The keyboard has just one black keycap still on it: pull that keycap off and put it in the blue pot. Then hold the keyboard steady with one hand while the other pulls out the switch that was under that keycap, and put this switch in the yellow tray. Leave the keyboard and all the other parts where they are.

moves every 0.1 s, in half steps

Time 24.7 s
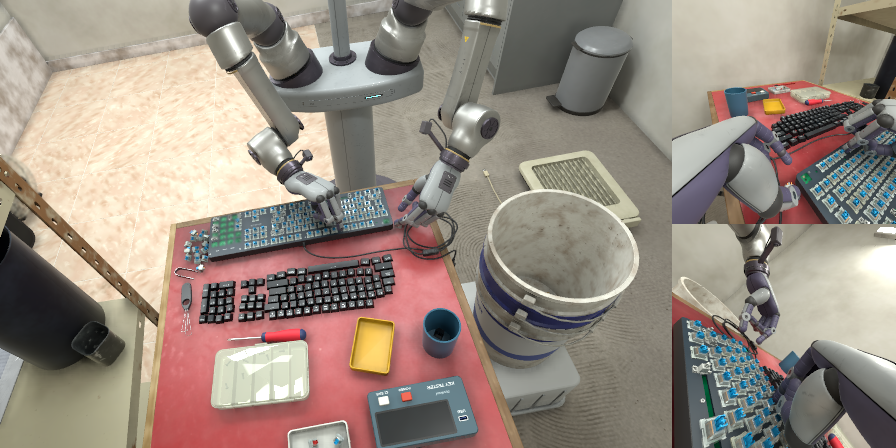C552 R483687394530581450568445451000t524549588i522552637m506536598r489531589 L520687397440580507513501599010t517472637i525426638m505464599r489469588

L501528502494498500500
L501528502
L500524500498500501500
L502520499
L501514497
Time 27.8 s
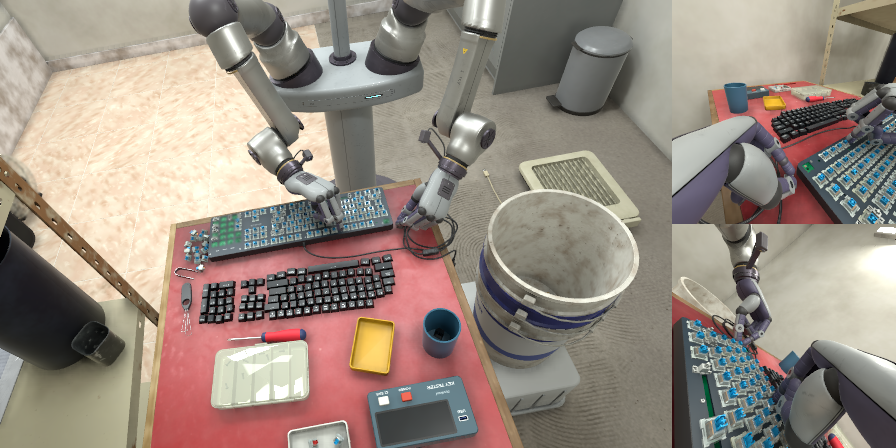C552 R483687394530581450568445451000t524549588i522552637m506536598r489531589 L520693398440580504513504599000t518458635i523445635m505469581r489473571

L500488500t499498500i500501500m500499499r500499500
L500480500i500501500m500499501
L499476498i500499501r500499501
L500476500t500498500i500502500
L500482500t499500501i500497502m500496517r500498517
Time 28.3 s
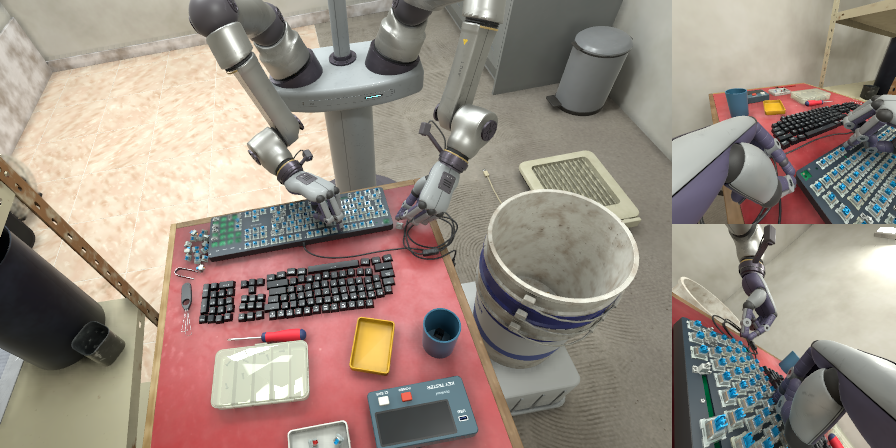C552 R483687394530581450568445451000t524549588i522552637m506536598r489531589 L520687398440580504513504599000t517458636i523445636m505468582r489472572

L500490500t499498501i500499502
Li500500502
Lt499496500
Lt499501500i501496500m500499503r500499501
Lt499507500i501487501m500499503
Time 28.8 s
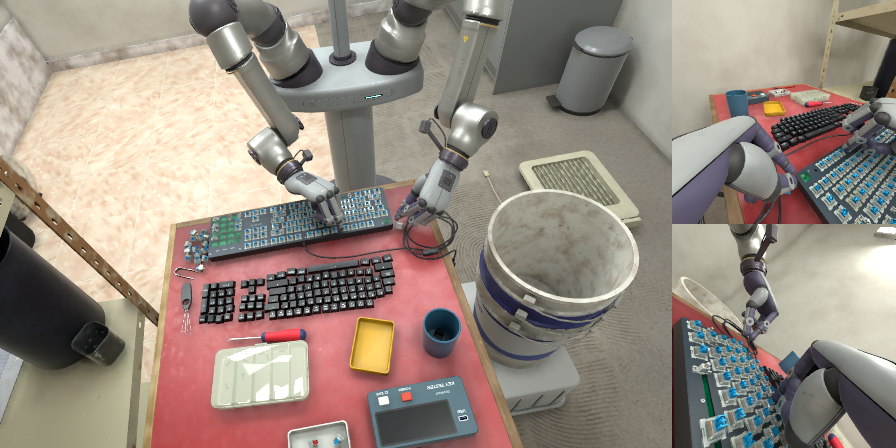C552 R483687394530581450568445451000t524549588i522552637m506536598r489531589 L520686398440580504513504599000t518458637i523441639m505465595r489469588

L499506498501498497500t499513500i502482501
L499508498503496497500t498512500i501487499m500499503
L499510498503496497500i501494498
L501512497504494494500m500500501
L499514498504494494500
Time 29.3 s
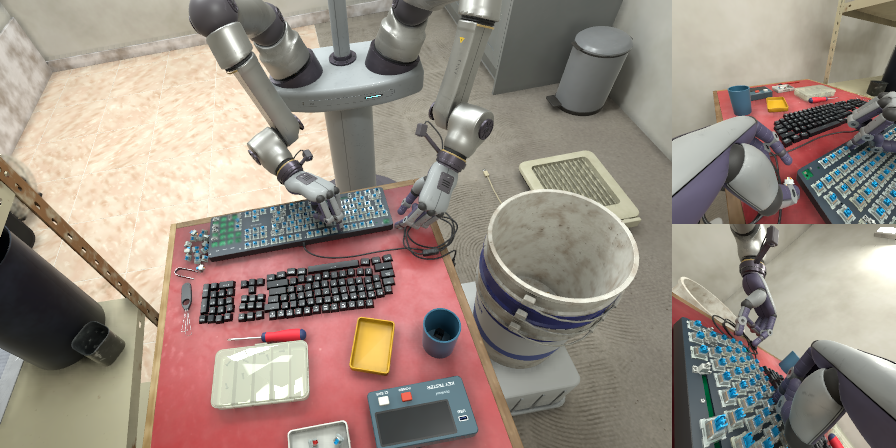C552 R483687394530581450568445451000t524549588i522552637m506536598r489531589 L520689397443582504509501600009t516471637i524426638m505464598r489469588

L499516498504494494500t500501500
L501518497504494494500
L499518498502496495500
L500516500
L500516500
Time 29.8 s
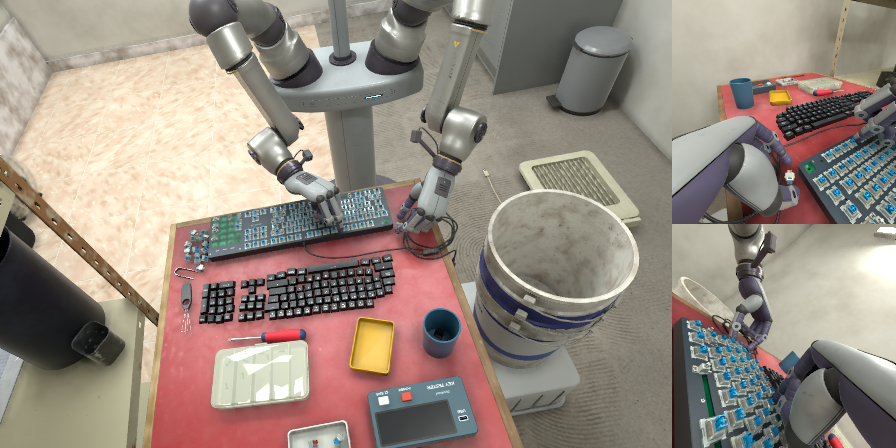C552 R483687394530581450568445451000t524549588i522552637m505536598r489531589 L520693398445584504505499600009t516471637i524426638m506464598r489469588

L502514499
L500510500
Ri499493497 L500510500
L497510499
hold
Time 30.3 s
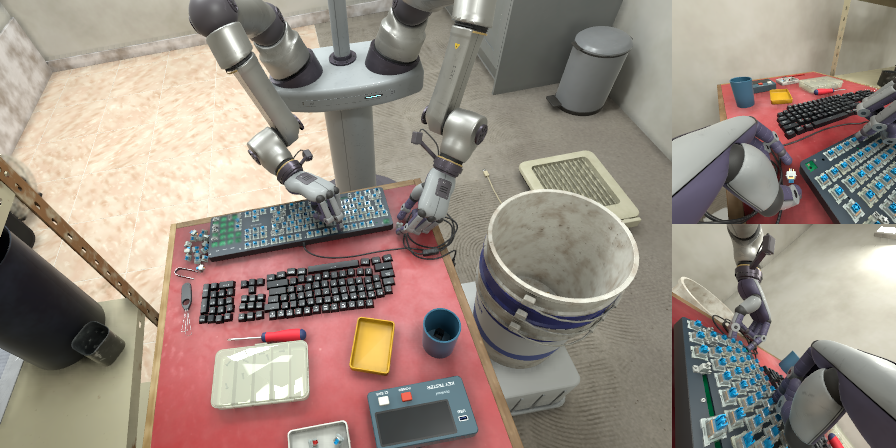C552 R482687394530581450568445451000t524549588i522552637m505536598r489531589 L521694397445584504505499600010t519472637i524426638m505464598r489469588

Lt497500499
Lt496499499
L498508501500500500500
L497508499507504497500t495499500
L498506494516510496500
L497502493517510495500
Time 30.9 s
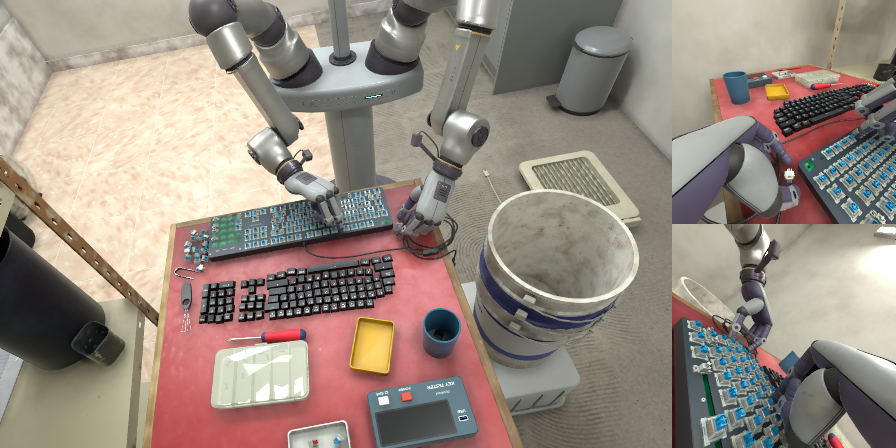C552 R482687394530581450568445451000t524549588i522552637m505536598r489531589 L520694397448584513510491599009t517471636i524426638m505464598r489469588

Ri499492496 L500502494515508494500
L502504499509504496500t497500500
Ri499491496 L504506500t502497500i500502500r500500499
Ri499490496 Lt503494499i499507499m500501496r500501496
L503506501502500499500t503490498i499510498m500502495r500502495
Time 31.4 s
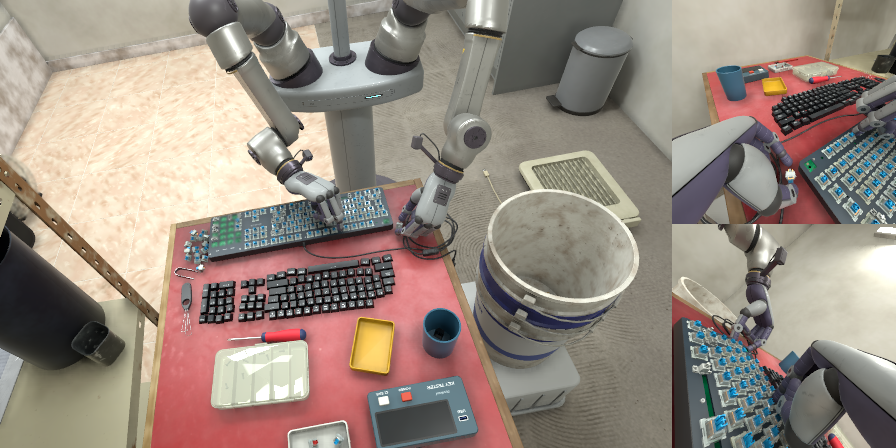C552 R483687394530581450568445451000t524549588i522552637m506536598r489531589 L520694397450585518512486598003t516467636i524430637m506464596r489470586

Ri499489495 L501506502t502493498m500502495r500501495
Ri499490496 Lt501494499i500506498m500502495r500501495
Ri499491496 Lt501496499m500502495r500501495
Li500504499m500502495r500501495
Lt500496499m500502495r500501495
